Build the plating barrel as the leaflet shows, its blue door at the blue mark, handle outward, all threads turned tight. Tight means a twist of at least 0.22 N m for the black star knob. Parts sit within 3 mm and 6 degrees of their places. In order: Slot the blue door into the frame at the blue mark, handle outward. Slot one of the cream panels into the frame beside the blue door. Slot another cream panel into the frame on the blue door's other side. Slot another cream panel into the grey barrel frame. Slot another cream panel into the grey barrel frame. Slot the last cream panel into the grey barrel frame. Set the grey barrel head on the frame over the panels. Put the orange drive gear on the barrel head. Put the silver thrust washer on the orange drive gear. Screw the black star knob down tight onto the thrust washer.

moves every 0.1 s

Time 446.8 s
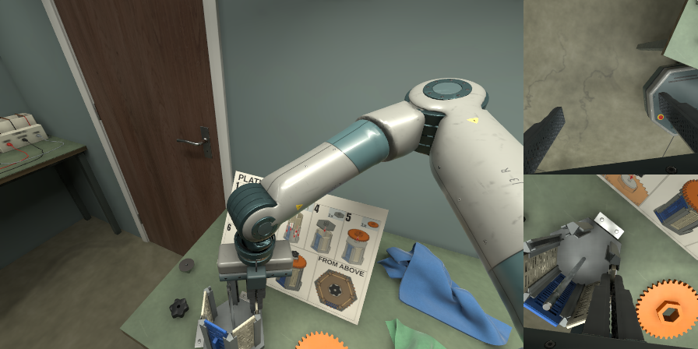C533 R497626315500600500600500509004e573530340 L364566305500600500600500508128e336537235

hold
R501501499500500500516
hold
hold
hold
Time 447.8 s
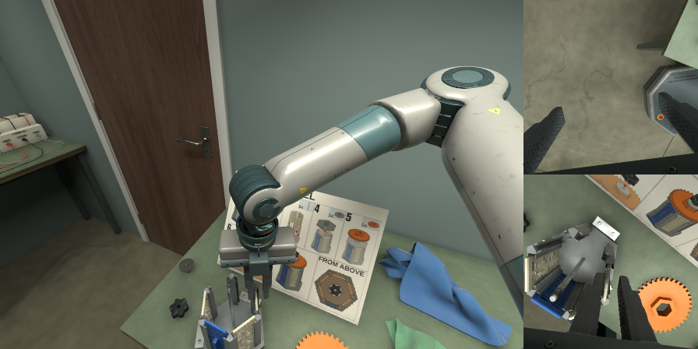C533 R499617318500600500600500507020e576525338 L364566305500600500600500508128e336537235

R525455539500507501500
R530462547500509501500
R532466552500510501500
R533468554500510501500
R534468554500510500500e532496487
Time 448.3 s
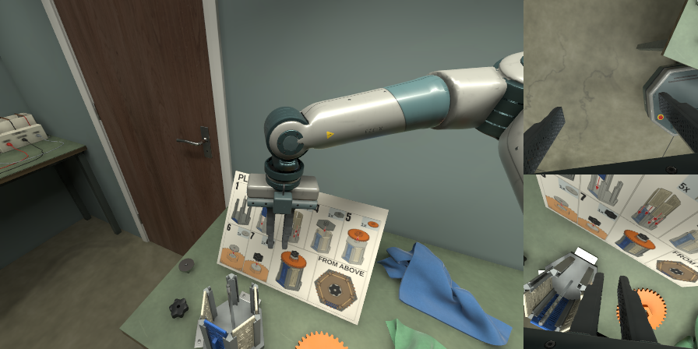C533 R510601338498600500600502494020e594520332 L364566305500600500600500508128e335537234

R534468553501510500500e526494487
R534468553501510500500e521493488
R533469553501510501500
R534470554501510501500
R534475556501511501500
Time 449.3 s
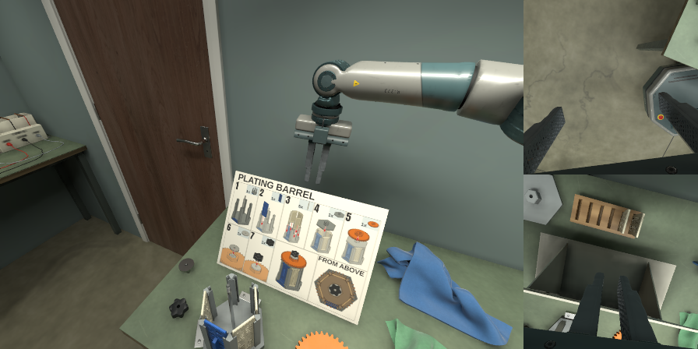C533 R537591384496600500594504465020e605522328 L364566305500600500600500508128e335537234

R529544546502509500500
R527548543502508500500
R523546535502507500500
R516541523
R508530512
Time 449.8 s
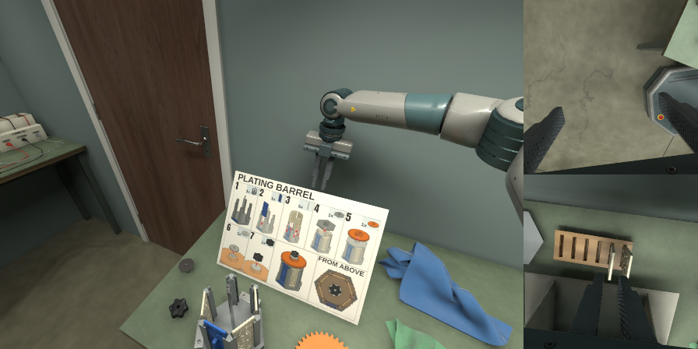C533 R546608398496600502590505457020e604534332 L363566304500600500600500508128e335537234

R503518504501501500500
hold
hold
hold
hold
R501508499
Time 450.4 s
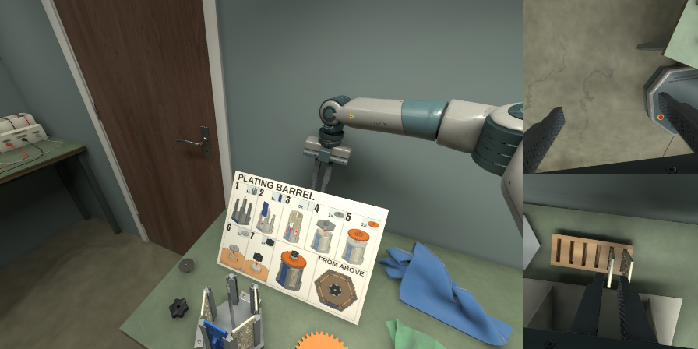C533 R546612400496600502590505456020e604537333 L363566304500600500600500508128e335537234

R500517499e496508504
R500527499e497513504
R499531499e496515505
R499531499e496517505
R499528499e496514504
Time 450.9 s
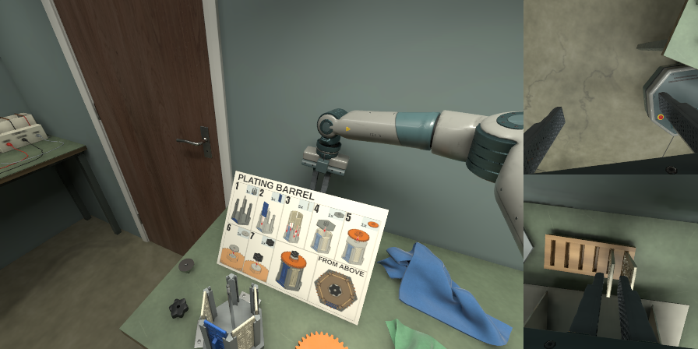C533 R546623400496600502590505456020e604541334 L363566304500600500600500508128e335537234

R500519500
R500511499
R501505499
hold
hold
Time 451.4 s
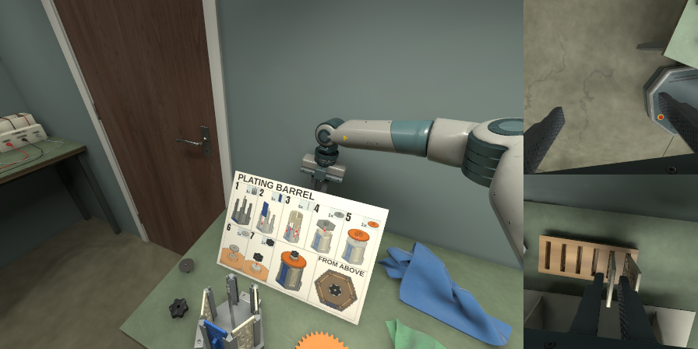C533 R546628400496600502590505456020e603544334 L363566304500600500600500508128e335537234

R501499499500500500480
hold
hold
hold
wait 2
R501489499
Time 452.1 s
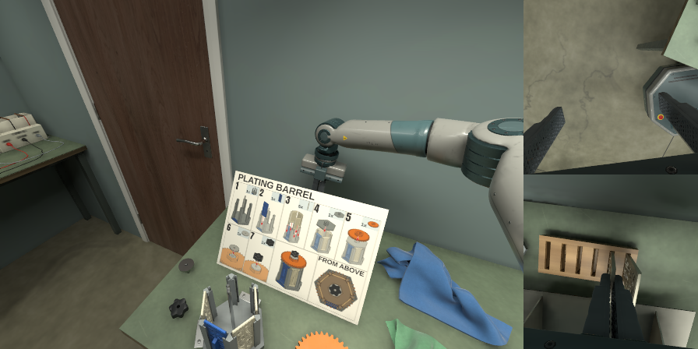C533 R546628400496600502590505456004e603544334 L363566304500600500600500508128e335537234

R502477499
R502461499
R502449498499500499500
R502438498499500498500
R500431497498500497500
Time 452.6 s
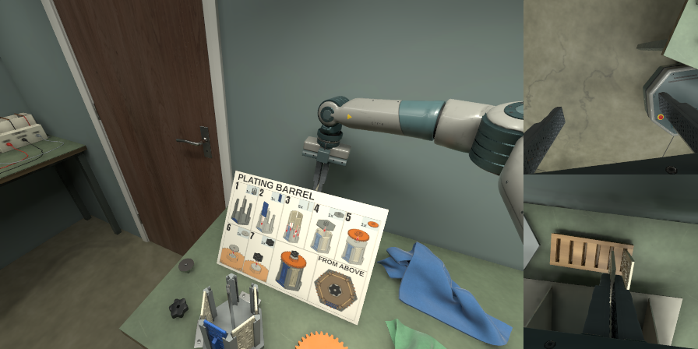C533 R546610400497600502590504456004e603537333 L363566304500600500600500508128e335537234

R498428494e486463496
R493428490499501497500
R488430484499503498500
R482433478499504499500
R477436473499505500500
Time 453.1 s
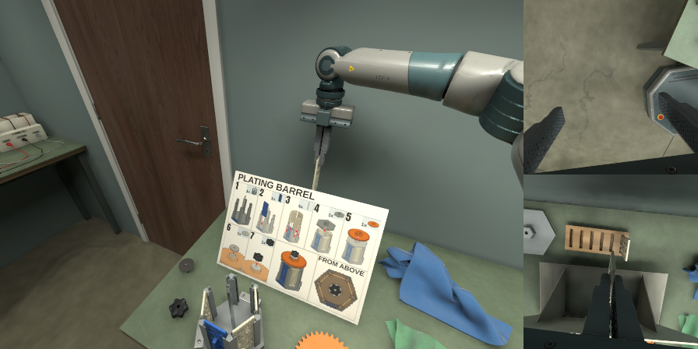C533 R541581394500600500588500453004e598521331 L363566304500600500600500508128e335537234

R474439470500505500500
R470443467500506500500e484465490
R467448463500507500500
R462461457499508500500
R457476452499509500500
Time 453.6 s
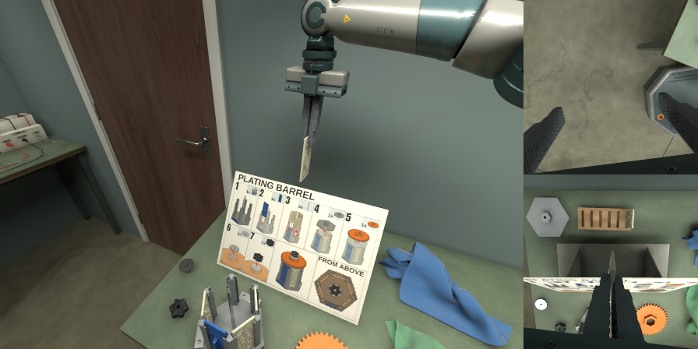C533 R528561380500600500583500445004e593507326 L364566305500600500600500508128e335538234

R454493449499510500500
R453505449500510500500e483486497
R453516449500510501500e482489499
R454523449500510501500e480492501
R455528450499509501500e477495503
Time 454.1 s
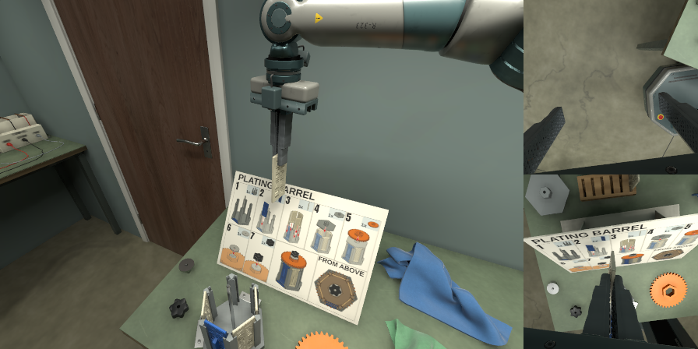C533 R510564362501600501576500435004e587501324 L364566305500600500600500508128e335537234

R456530451499509501500
R456530451499509501500
R456530451500509501500
R455530451500509501500
R455530451500509501500e457495503
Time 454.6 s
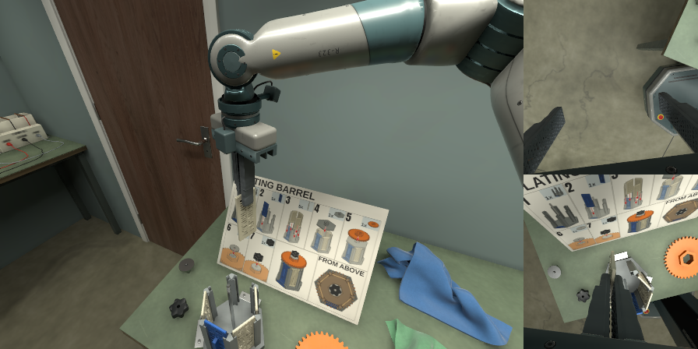C533 R489578340501600501566500424004e574499326 L364566305500600500600500508128e336537235

R456531452499509501500e453496502
R459531455499509500500
R470532465
R482530478500504501500
R493521489
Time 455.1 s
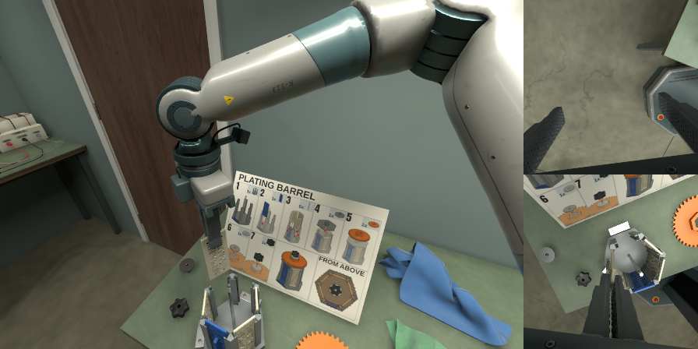C533 R476591326501600500558500418004e558498327 L364566305500600500600500508128e336537235

R499510496500501501500
hold
hold
hold
hold
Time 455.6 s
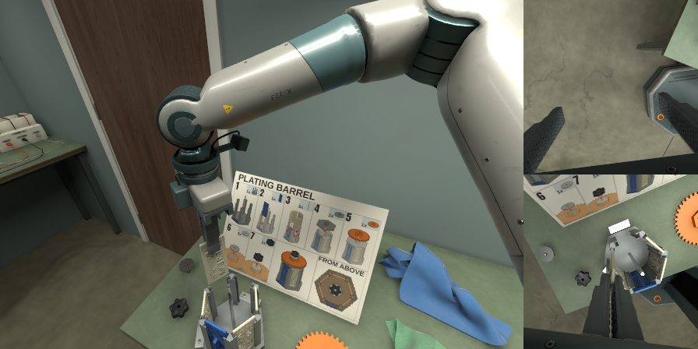C533 R475592325500600500557500418004e557499327 L364566305500600500600500508128e336537235

R501505499
R502510499
R502514498
R501515499
R501517499
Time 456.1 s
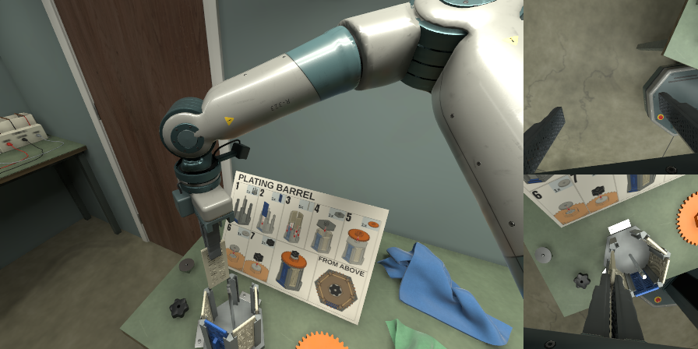C533 R475597325500600500557500418004e556501328 L364566305500600500600500508128e336537235

R501521499e493509505
R501531499
R501540499
R501547499
R501548499
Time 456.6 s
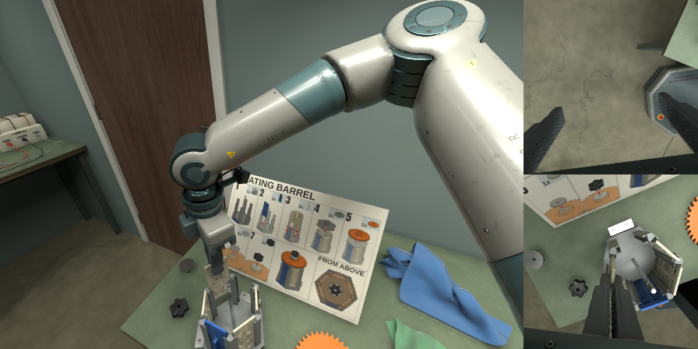C533 R475612325501600500557499418004e553507332 L364566305500600500600500508128e336537235

R501545498e487524511
R502539498e488519508
R501528499e490515506
R501519499
R501510499
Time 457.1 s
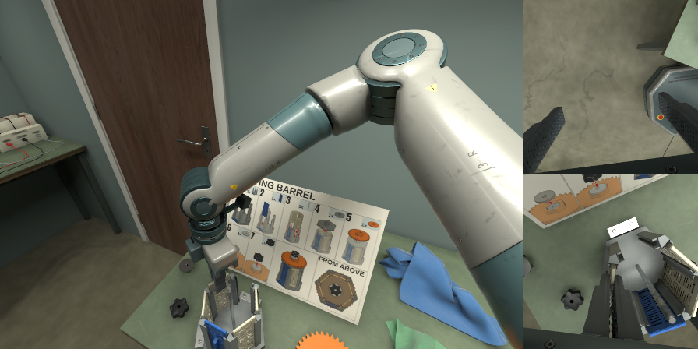C533 R476626325500600500557500418004e548515335 L364566305500600500600500508128e336537235

hold
R501501499
hold
hold
R501500499500500500516
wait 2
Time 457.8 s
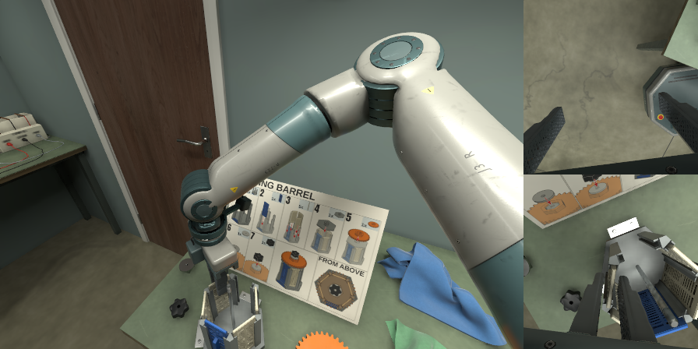C533 R476626325500600500557500418020e548516335 L364566305500600500600500508128e336537235

hold
R502494499
R502485500
R506472504500499500500
R514459511500498501500
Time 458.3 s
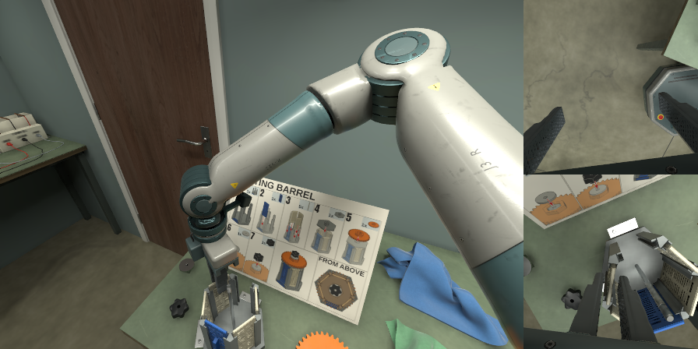C533 R476624325500600500557500418020e550514335 L364566305500600500600500508128e336537235

R525454521501496501500
R535456530501494501500
R542463536501492500500e550491494
R546468540500492500500e551495494
R547470540500492500500
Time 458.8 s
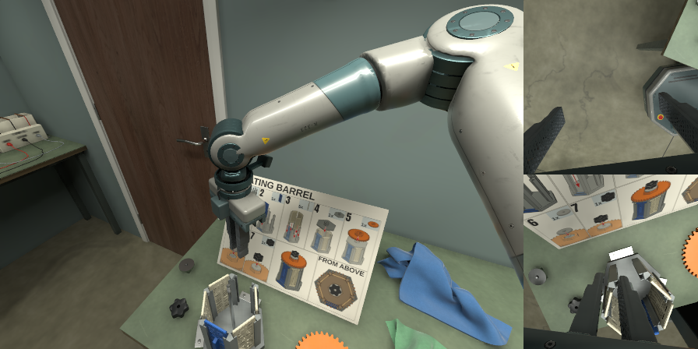C533 R489606337499600501564501423020e569508332 L364566305500600500600500508128e336537235

R547471541501492500500
R547471541501491500500
R547471541501491500500
R548471541501492500500
R548471541501492500500e534503490
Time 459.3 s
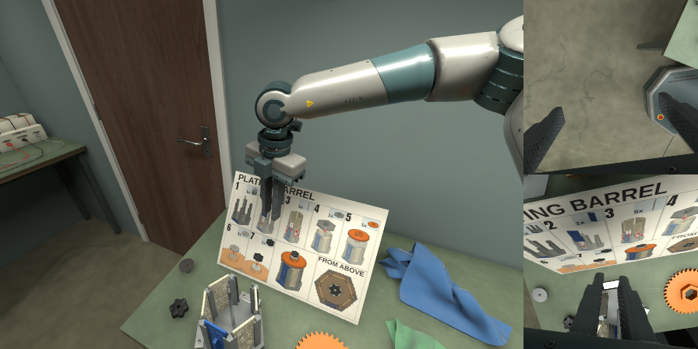C533 R506596353498600501572502431020e588509329 L364566305500600500600500508128e335537234

R548472541501492500500e530503490
R548474542501491500500e527505492
R549482543501491500500e525510495
R550492544501491501500e522514498
R550506543501491501500
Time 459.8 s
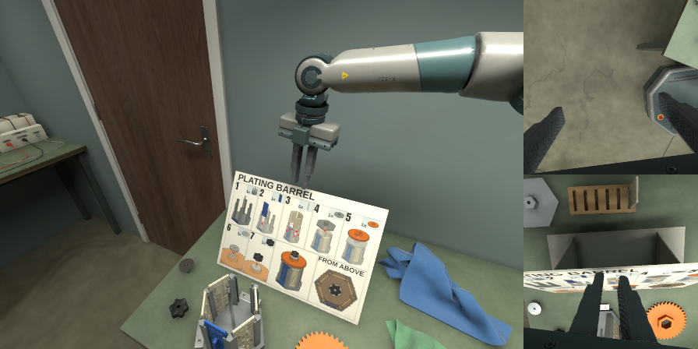C533 R527586373497600502581503441020e601512326 L364566305500600500600500508128e335537235

R548519541501492500500
R545531538501492500500
R542539536501493500500
R540543534501493500500
R538545532501494500500
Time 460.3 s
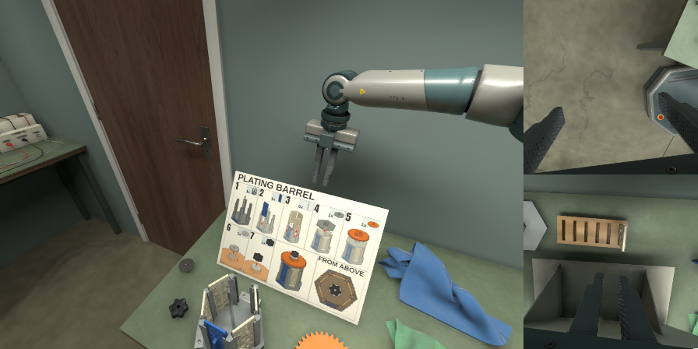C533 R543596387496600501587504450020e608524327 L363566305500600500600500508128e335537234

R531543526501495500500e504528507
R521538517e502523506
R511528509501498500500e500515504
hold
R502506500
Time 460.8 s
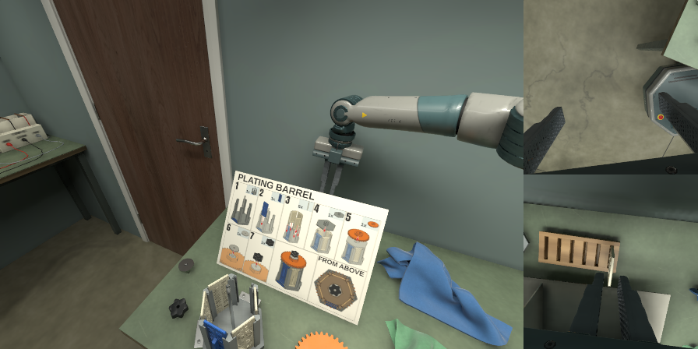C533 R553612396496600502589505455020e609532329 L363566304500600500600500508128e335537234

hold
hold
hold
R501508499
R500517499500499500500
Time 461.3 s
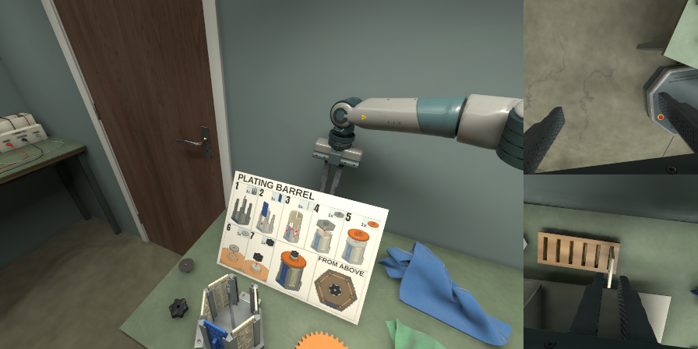C533 R553613396496600502589505455020e609532329 L363566305500600500600500508128e335537234

R500527499
R500531500501498500500
R500531500
R500528499
R500519499
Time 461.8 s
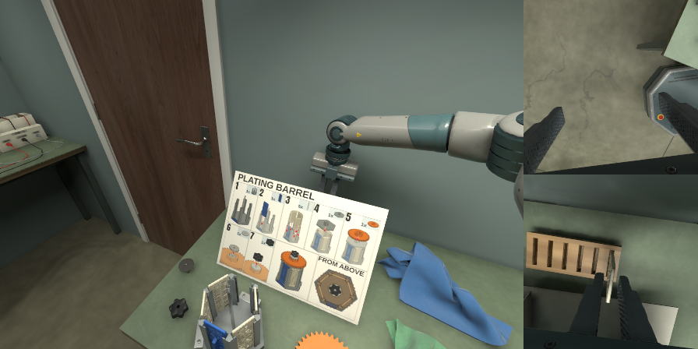C533 R553626396496600502590505457020e609539331 L363566304500600500600500508128e335537234

R500512499
hold
hold
hold
R501499499500500500480
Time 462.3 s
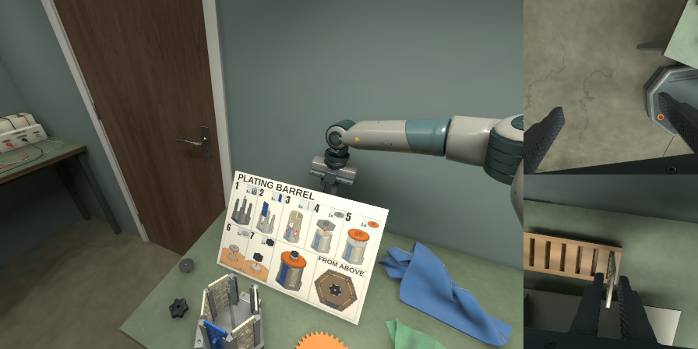C533 R552628397496600503590505457020e609540331 L363566304500600500600500508128e335537234

hold
hold
hold
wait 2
R502490498
R502478498
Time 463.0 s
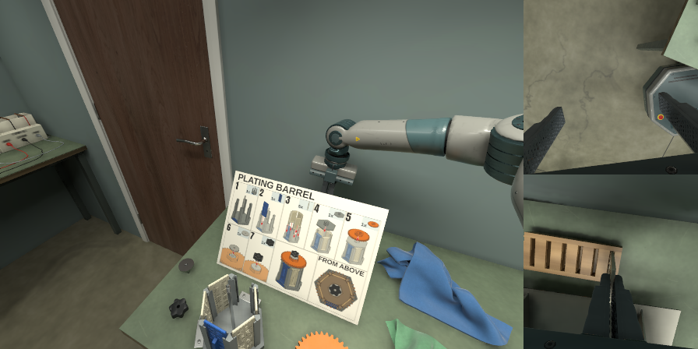C533 R552627396496600503590505457004e609540331 L363566304500600500600500508128e335537234

R502462497499501498500e493480500
R500450495497502496500e488471499
R495442490497506496500
R489436485498509497500
R485434482499511499500
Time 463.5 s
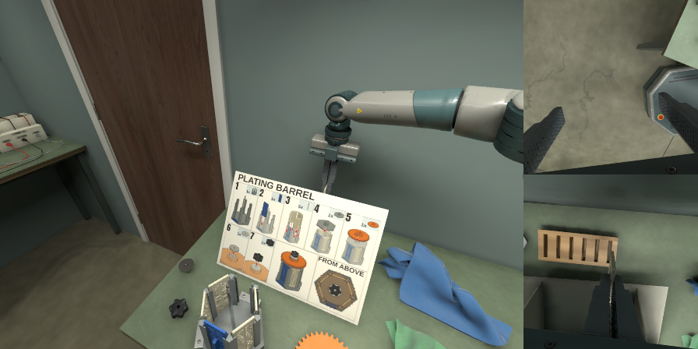C533 R550606393500600500587500451004e607529329 L363566304500600500600500508128e335538234

R483433480500512500500
R483433479500512500500e490463490
R483433479500512500500e489463489
R483433479500512500500e486462489
R483434478499513500500e485465489
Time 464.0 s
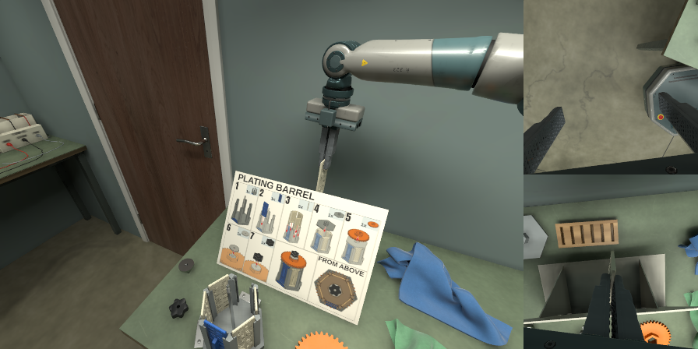C533 R544581386500600501578500438004e604514325 L363566304500600500600500508128e335537234

R480437476499515500500e484465488
R477442472500518500500
R472457467500521500500
R469473463500523500500
R467490461500524500500
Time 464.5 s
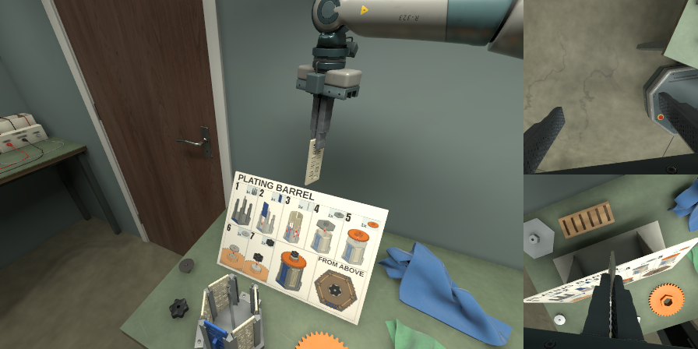C533 R532560373501600501557500418004e598500320 L364566305500600500600500508128e335538234

R466501461500524501500e487482492
R466510461500524501500
R466517460499524501500
R466522460499525501500
R466525460499525501500
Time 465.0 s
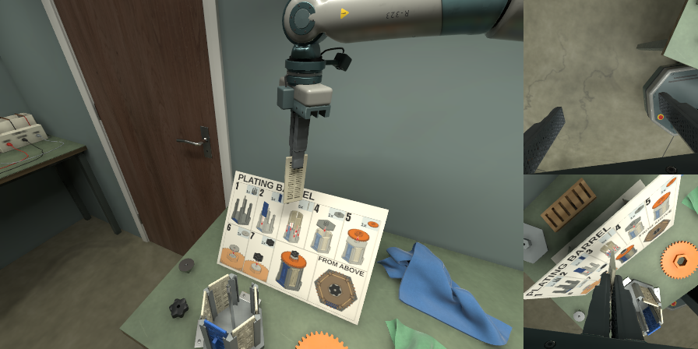C533 R519564359501600500529500404004e593493317 L364566305500600500600500508128e335537235

R466526460500525501500e477487498
R466526460500525500500e473485497
R466526460500525500500e469485497
R466526460500525500500e467487498
R466526461500524501500e465487497
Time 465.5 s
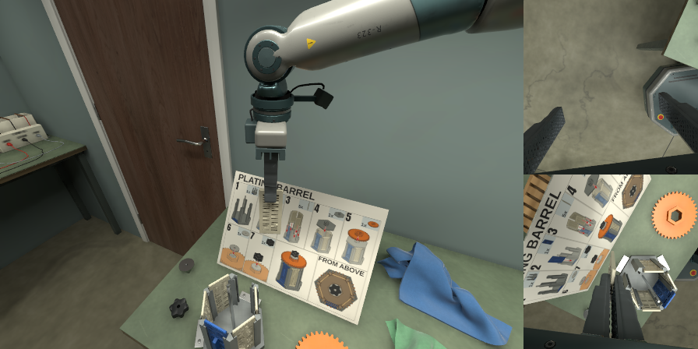C533 R503576342501600500490500400004e582487315 L364566305500600500600500508128e336537235

R466527461500524501500
R467527461500524501500
R468528463500523501500
R476528471500518501500
R486528481500511501500
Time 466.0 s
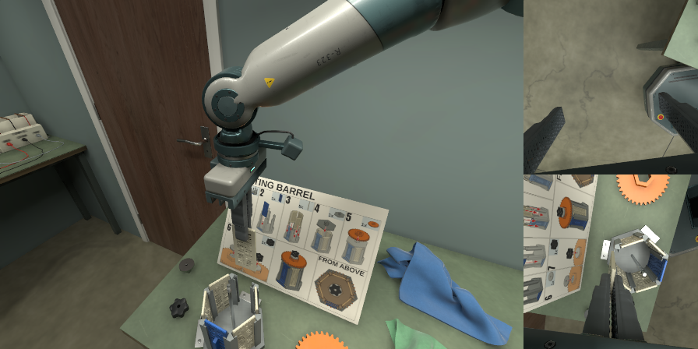C533 R491587328501600500462501407004e566482313 L364566305500600500600500508128e336537235

R495520491
R500511497499502500500
hold
hold
hold
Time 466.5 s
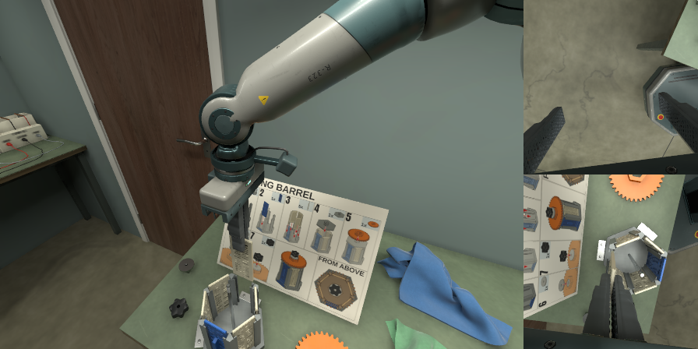C533 R489592326500600499458500409004e563483314 L364566305500600500600500508128e336537235

R501504499501500500500
R501509499
R502514499
R501515499e492504504
R501517499
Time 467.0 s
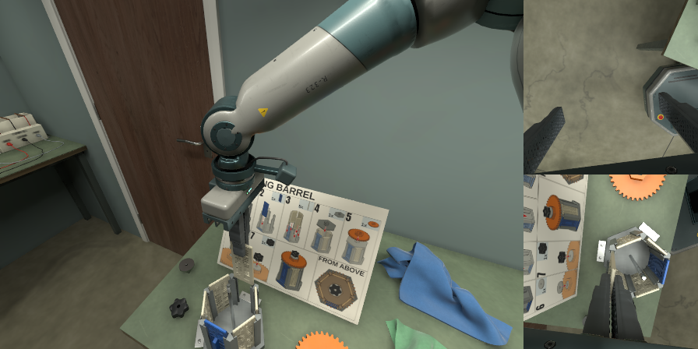C533 R489597326501600500458500409004e561484315 L364566305500600500600500508128e336537235

R501521499
R501531499
R502540499
R502547499
R501549499
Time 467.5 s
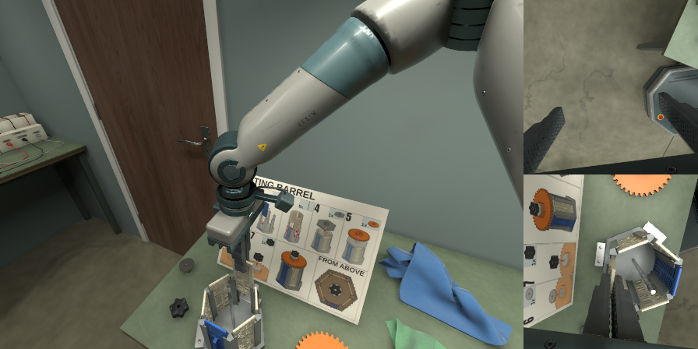C533 R489609327500600500458500409004e556489320 L364566305500600500600500508128e336537235

R501545498e475519514
R501538498e478517511
R501528498e483513508
R502520498e488510506
R501511499
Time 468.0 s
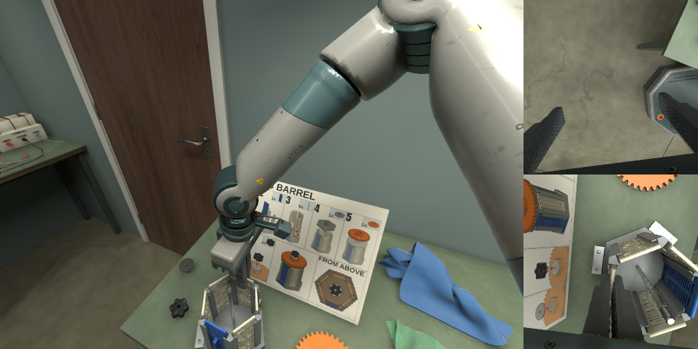C533 R489625326500600500458500409004e548495324 L364566305500600500600500508128e336537235

hold
hold
hold
R501500499500500501516 L511500499
R501498499 L523502499500501500500
R502489499 L542504499
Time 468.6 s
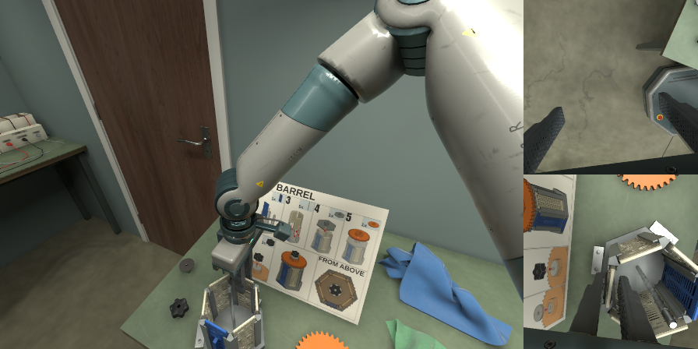C533 R490626326500600500458500409020e547496324 L366567305500600500600500508128e336537235

R504477499500499500500 L557505498500502500500
R511464500500495500500 L567506498500503500500
R520457501500491500500 L571507497500503500500
R529460502500486500500 L572507497500503500500
R536468503500482500500 L573507498500503499500e517464531
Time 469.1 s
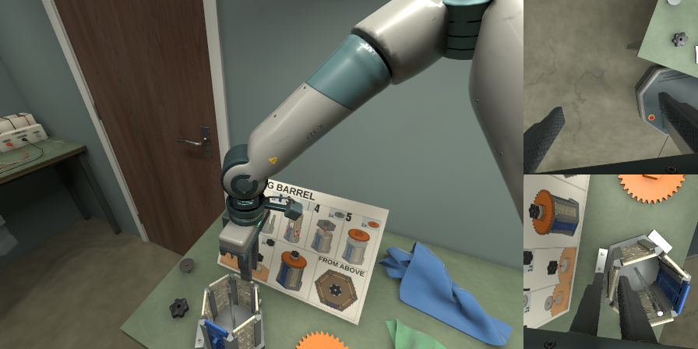C533 R494613327500600500465500406020e559491321 L391569305499600500600501505128e339527244

R540476503500480500500 L573507498e521461533
R541480503500480500500 L572508498500502499500e525459536
R541480503500480500500 L572508498500503499500e529460540
R541480503500480500500 L570507497e533461541
R541480503500479499500 L560506498e531467536
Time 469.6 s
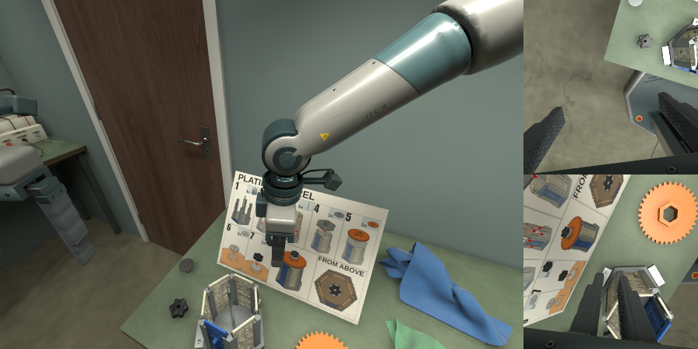C533 R508605328499600500490500400020e581490318 L417573304499600500600501501128e350510258

R541481503500480499500 L546505498500502499500e526475529
R541481503500480499500 L528502499
R540480502500480500500e548507484
R540480502500480500500e546509483 L505499499
R540480502500480500500e545509481
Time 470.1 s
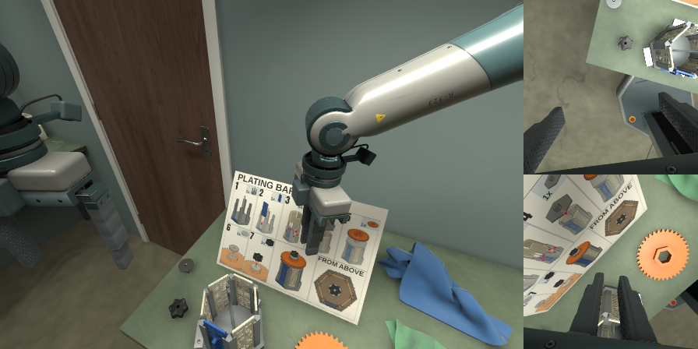C533 R526596330499600500522500402020e602493311 L431574304499600500600501499128e356503266

R541481503500480499500
R541481503500479499500
R541481503500479499500
R541480503500479500500
R541480503500480500500e537515478
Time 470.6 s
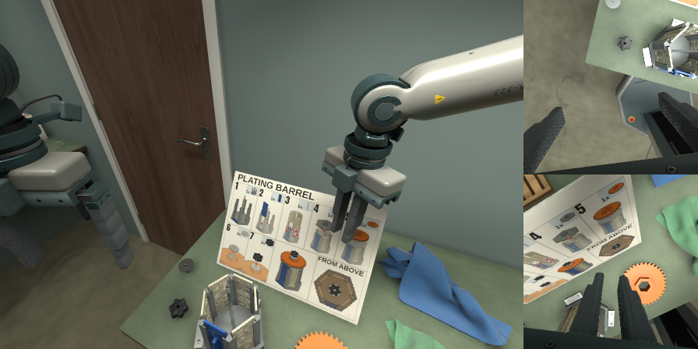C533 R543589332499600500550501413020e620498303 L431574304500600500600500499128e356503266

R539480503500481500500e533513478
R534483502500483499500
R528487501500486499500
R518491501500491499500
R509495500
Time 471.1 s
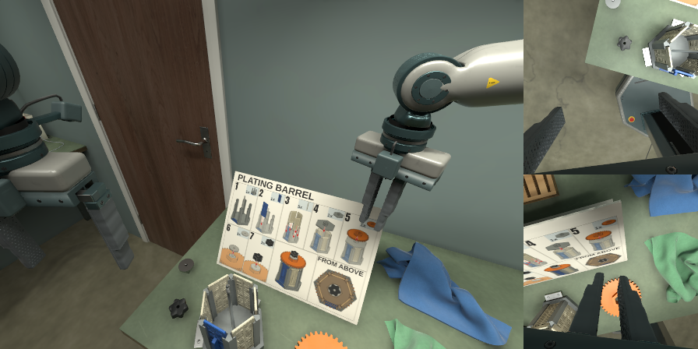C533 R556583333499600500568501427020e632504295 L431574304500600500600500499128e356503266

hold
hold
hold
hold
hold
R499500499 L499500499
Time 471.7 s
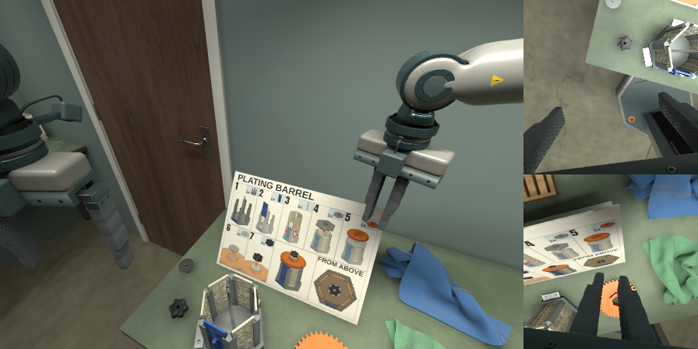C533 R557582333500600500569500428020e632504295 L431574304500600500600500499128e356503266

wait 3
R500499499
hold
hold
B500502497
B499507489
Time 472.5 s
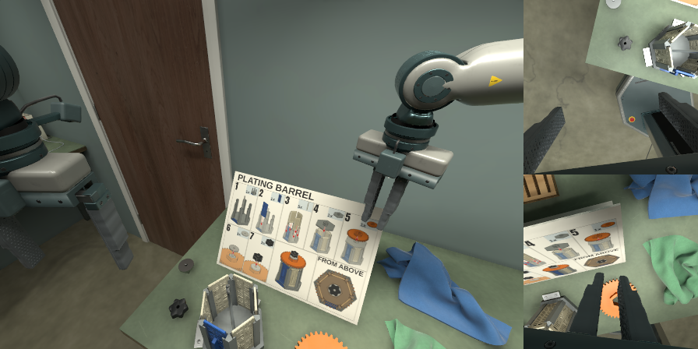C533 R556582333500600500569500427020e632504295 L431575304500600500600500499128e356504266

B498516476
B497524462
B496532450
B496538441
B496544432
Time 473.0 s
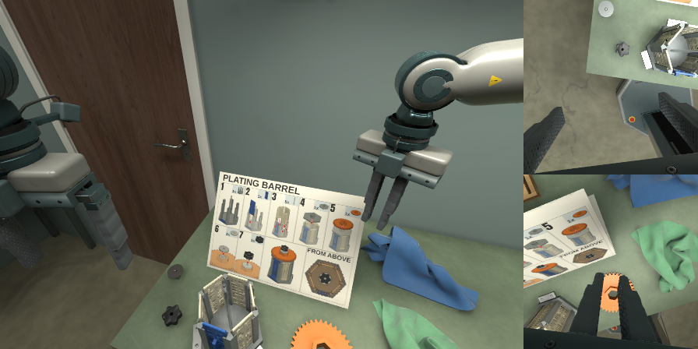C533 R556582333500600500569500427020e631504295 L431574304500600500600500499128e355504266

B496547426
B496550421
B496551420
B496551420
B496548423
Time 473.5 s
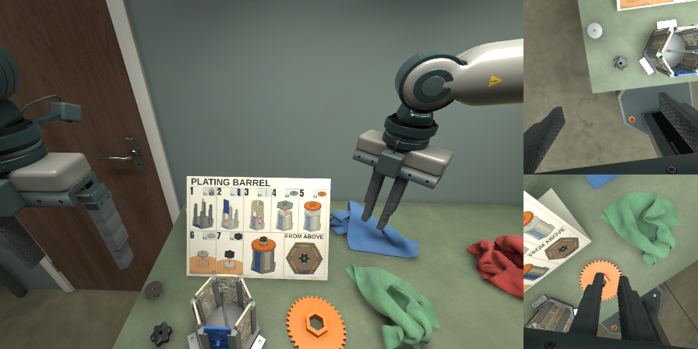C533 R557582333500600500569500427020e632504291 L431575304500600500600500499128e355504270

B496545428
L501499499 B496541436
B496535445
B497528456
B498520468
